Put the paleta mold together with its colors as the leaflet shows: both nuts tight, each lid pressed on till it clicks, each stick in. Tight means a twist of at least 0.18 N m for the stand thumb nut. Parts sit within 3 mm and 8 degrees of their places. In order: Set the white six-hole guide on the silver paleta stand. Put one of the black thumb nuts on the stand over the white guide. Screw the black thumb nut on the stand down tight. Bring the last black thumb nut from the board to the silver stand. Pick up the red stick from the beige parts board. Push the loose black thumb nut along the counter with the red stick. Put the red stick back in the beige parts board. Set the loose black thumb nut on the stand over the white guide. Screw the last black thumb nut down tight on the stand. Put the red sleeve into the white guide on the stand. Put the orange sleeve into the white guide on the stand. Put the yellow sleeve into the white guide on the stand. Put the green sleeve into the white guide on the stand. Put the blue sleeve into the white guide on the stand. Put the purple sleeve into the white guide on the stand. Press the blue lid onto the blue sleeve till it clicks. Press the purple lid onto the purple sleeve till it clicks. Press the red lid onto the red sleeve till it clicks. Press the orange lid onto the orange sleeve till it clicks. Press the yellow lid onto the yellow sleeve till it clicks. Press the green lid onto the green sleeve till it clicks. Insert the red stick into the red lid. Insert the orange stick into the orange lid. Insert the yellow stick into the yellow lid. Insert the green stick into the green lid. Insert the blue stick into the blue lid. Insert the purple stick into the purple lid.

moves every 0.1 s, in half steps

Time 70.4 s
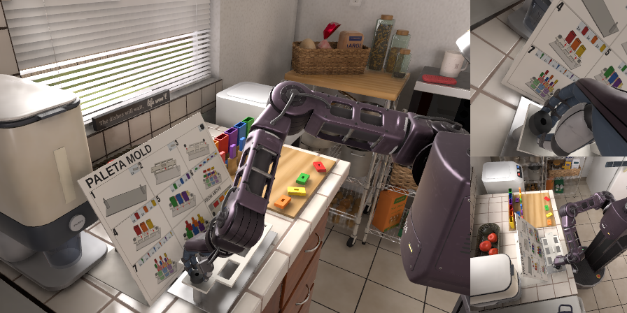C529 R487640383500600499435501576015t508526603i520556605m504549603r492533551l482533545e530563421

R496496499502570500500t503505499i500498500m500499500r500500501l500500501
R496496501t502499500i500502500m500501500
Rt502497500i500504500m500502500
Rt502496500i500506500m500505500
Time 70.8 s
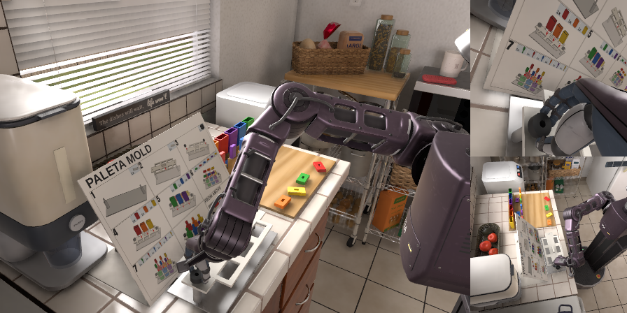C529 R487640383500600500452500588022t507521604i520559605m504551604r492533552l482533547e529561412

Rt505496500i500504500m500510501r500500501l500500501
Rt506496500i500501500m501509501r500500502
Rt507497501r500500503l500500502
Rt506499501r500500502
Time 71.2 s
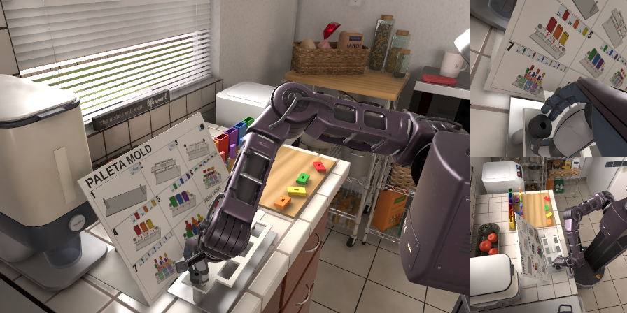C529 R486640383500600500452500588033t513516604i520561605m505560605r492533554l482533548e529561411

R500500500500502500500t502501501i500500501
R500500500500478500500t499502500r500501501l500500501
R500500500500436500500e504508559
R500498500502404500500
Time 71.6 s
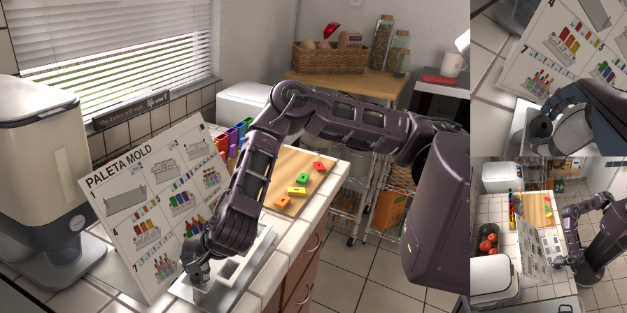C529 R486640383501600500430500571032t513516605i520561606m505561605r492534555l482533549e529561416

R500500502500392502500t499502500
R502500499500390500500e523520605
R503498497500390500500t499502500e529546614
R500500500500388500500
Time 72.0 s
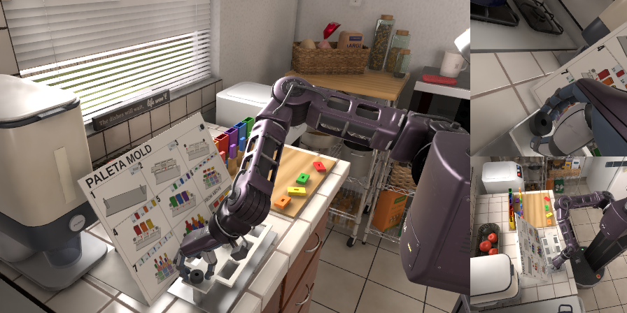C529 R486640383501600501400501501030t512518605i520561606m505561605r492534556l482533550e534565436

R502500500498388500500t500499500
R503498497498412501500t500505500i500494500m500496501
R501496496498454501500
Rt500506500i500499499m500495500
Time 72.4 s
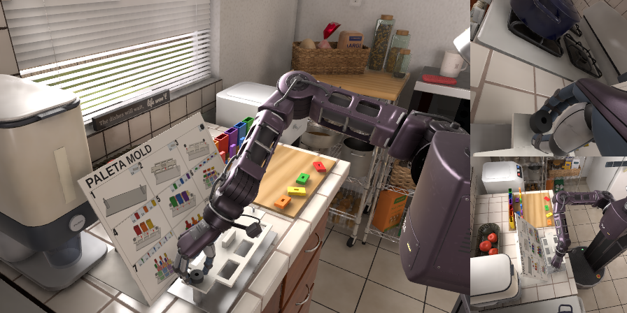C529 R486640383500600500412500453024t512522605i520559606m505557606r492534556l482533550e538564445

R502500499500498500500t500505500m500494500
Rt500500499m500494500
Rt500501500i500499500m500499500
R500500498500522500500t501508498i499494500m500496498r500500499
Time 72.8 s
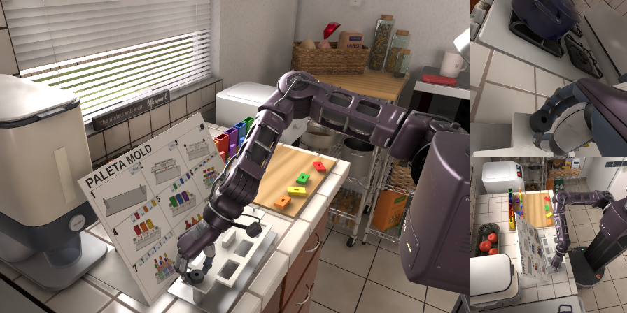C529 R486640383500600500411500454022t512523605i520561605m505554606r492534556l482533550e538564445

R503500497500564500500t502516495i499491498m500493496r500500497l501500498e488514483
R502500499500598500500t502518494i499490498m500492496
R501498496500610500500t503518493i499490497m499492496e471516443
R500498494500610500500t504518493i498490497m499495498r500500498l501500498e469494420
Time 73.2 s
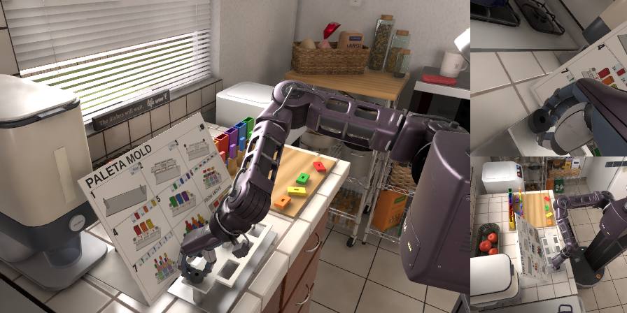C529 R487640384501600499402501518014t509527603i521558605m505549603r492534553l482533548e534568439

R499498496502610500500t506518493m500497499r500500498e469464391
R497498497504614501500t508518494m500498500r500500498l500500498e475468386
R496498499504614501500r500500498l500500498e484474385
R495498497501588502500t505509498i500497500m500499500r500500499l500500499e493478405
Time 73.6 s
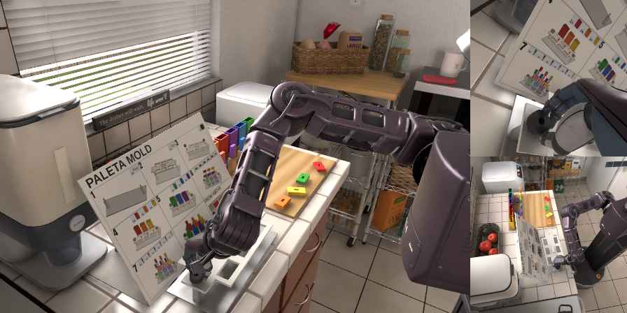C529 R487640384501600500443500582009t506530603i519555604m505547603r492534550l482533545e529562418

R493496496501546502500t501498500i501502500m500501500r500500501l500500501
R493496496500516500500t502494501i501504500m500504500
R494498499500504500500t503493501i500506500m500506500
R497498497500480500500t505492501m500509501r500500501l500500501
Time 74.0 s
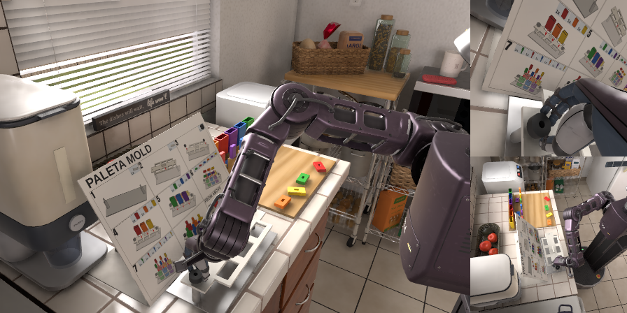C529 R486640384500600500452500588020t504524603i520560604m505552603r492534551l482533546e529561411

R499498496500440500500t509492501i500502501m500509502r500500502l500500501e504506557
R499498496500408500500t510492502m500507502l500500502
R500498500500398502500t507496501r500500502l500500502
R502498500500396500500t501500500e521504590
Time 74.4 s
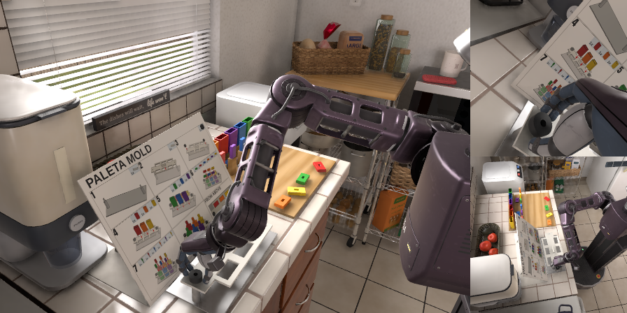C529 R486640383500600500410500544033t514515605i520561605m505560605r492534554l482533548e531560424

R503500497500396500500t499502500m500501500r500500502l500500502e526542610
R500500498500396500500
R500500500500394500500
R502498499498404500500
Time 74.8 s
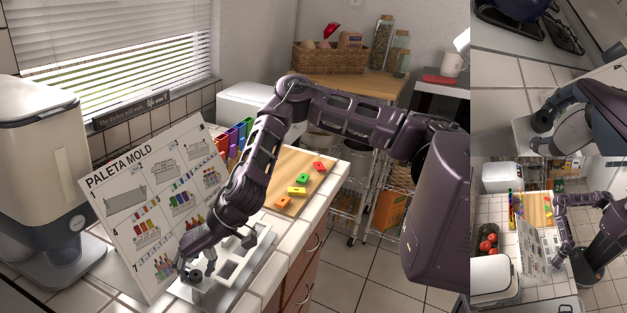C529 R486640383501600501404501472031t513517605i520561605m505561605r492534555l482533550e536565442

R503500497498418500500
R503500497498428500500e505464495
R501498496498444501500
R499496498500470502500i499498500
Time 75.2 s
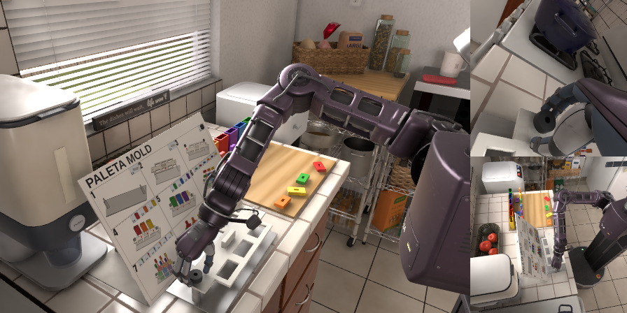C529 R486640383500600500426500433032t513517605i520562605m505561605r492534555l482533550e538559443

Ri499498500m501500500
R502498500500500500500
hold
hold
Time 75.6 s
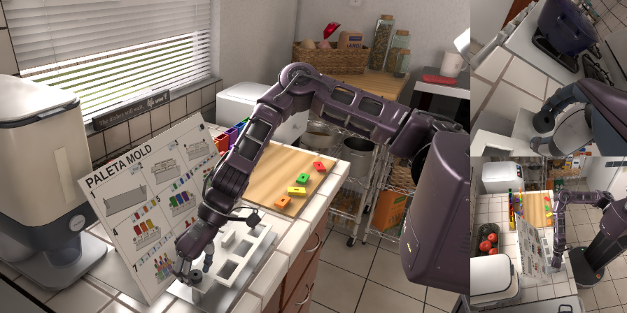C529 R486640383500600500427500432032t513517605i520562606m506561605r492534555l482533550e538559442

R492498492t500505500
R484498488
R488498489t500505500e493514494
Rt500503499i500498500m500499500e499516506
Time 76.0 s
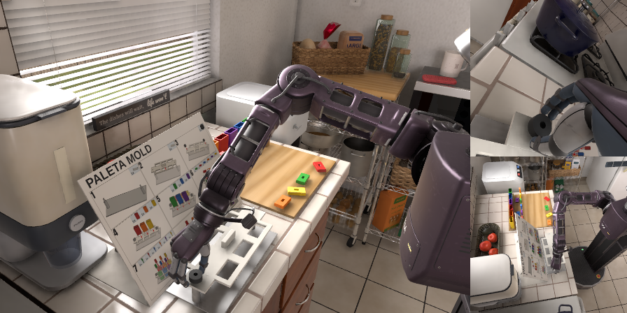C529 R484640382500600500427500432031t513518605i519561605m506561605r492534555l482533550e537560441

R499500496500498500500t501515497i500494499m499494499r500500499l500500499
Rt502525492i499489497m499489497r500500497l501500498e500512506
Rt503532487i499486496m499487495e500518508
R498498493500504500500l501500498e503514511
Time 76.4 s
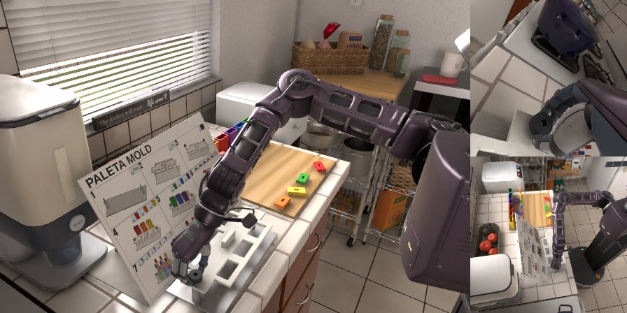C529 R484640382501600500427501431018t512522604i520556605m505551602r492534553l483533548e537563443

R498498493500526500500t504531487i499487496m500494498r500500498l501500498e501520511
R498498493500550500500i498486495r500500498
R496498493500568502500r500500498l500500498
R496498493500582502500t508530488r499500498l500500498
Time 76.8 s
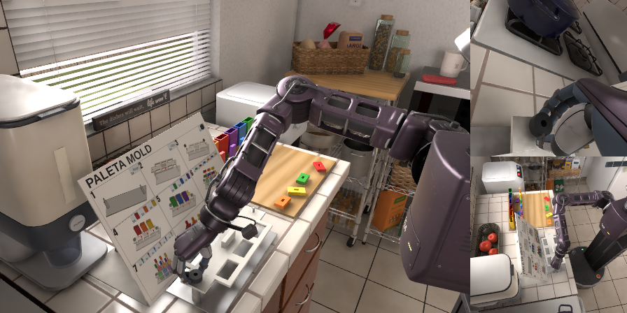C529 R485640383501600500408501462016t507524603i520554604m505550602r492534551l483533546e537566444

R496498493500592502500t510530488i498488496r499500498
R496498493500596502500t513530488r500500498l500501498e475516451
R496498493501584502500e477498445
R494498490501550502500t515530487r500501499
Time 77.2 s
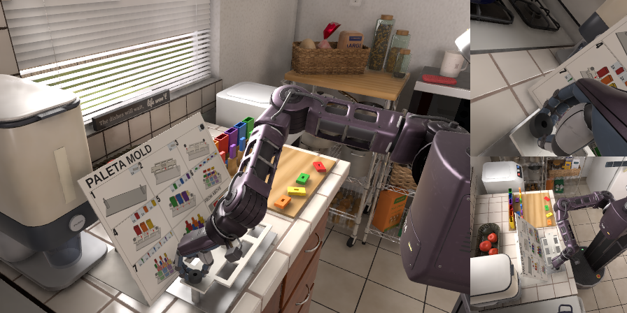C529 R485640383501600500402501521015t506524603i520553604m505550602r492534549l482534544e533570436

hold
hold
Rt516530487i497487496r500501499l500501499
hold
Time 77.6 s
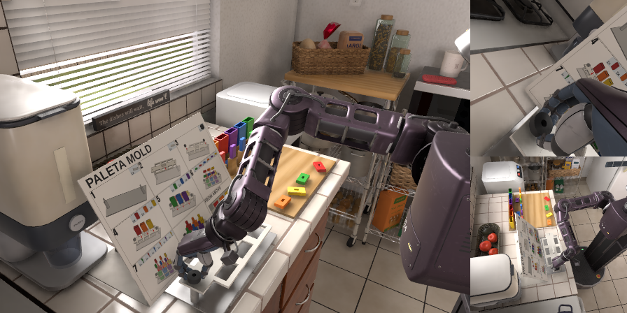C529 R485640383501600500403501524016t508524604i520555605m505550602r492535548l482534543e532569434

R496498493500516500500e494494482
R494498492500534500500e490482465
R494498492500534502500t513530486i498485494r499501499e491480463
R494498492500518502500
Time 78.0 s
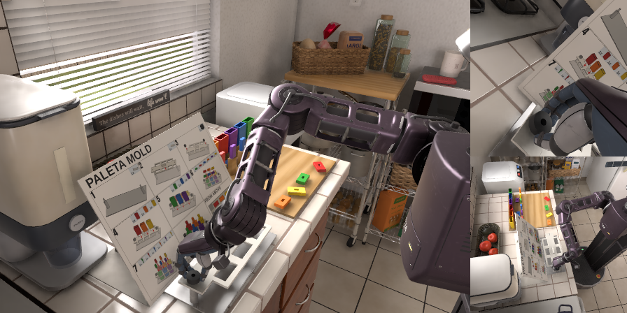C529 R485640383501600500409501541017t511524604i519556605m505550603r492535547l482535543e531567429

hold
hold
hold
R492498492500520502500e495486472
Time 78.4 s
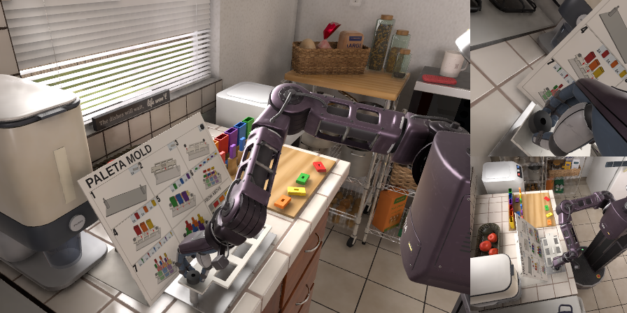C529 R485640383501600500410501543017t513524604i518556605m505549602r491536547l482535543e531567429

R492498492500536502500e493472453
R492498492501530502500
hold
hold
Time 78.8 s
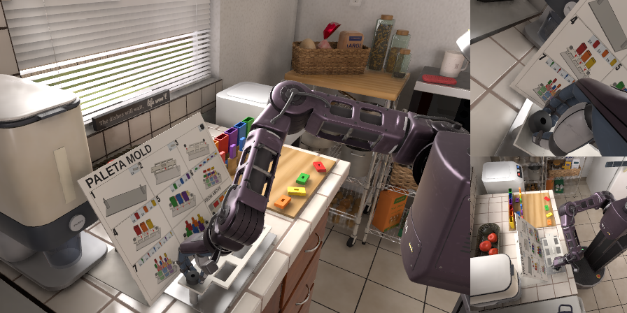C529 R485640382501600501418500557017t514524604i518556605m505549602r491536547l482535543e530563422

hold
R491498496500520502500t509530487
R491498496500536502500
R491498496500530502500
